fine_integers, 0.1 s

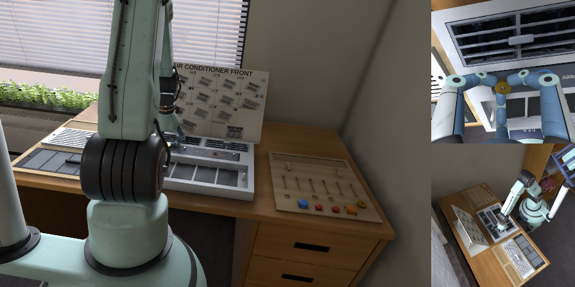R 370 59 40, -1 0 -100, -61 -79 0, 20, tips 0 -19 132, 17 6 132, -17 5 131. Base. Camera -364 -177 562, 84 7 -54, 13 -99 7
36993,5921,3980,29746,-10094,-112,2011,0,-1888,13195,1657,599,13173,-1687,524,13094,0,0,0

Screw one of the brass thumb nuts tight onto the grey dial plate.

36910,5739,3980,29567,-10612,-112,458,0,-1125,12778,157,499,12373,-587,-76,12394,-12,2,0
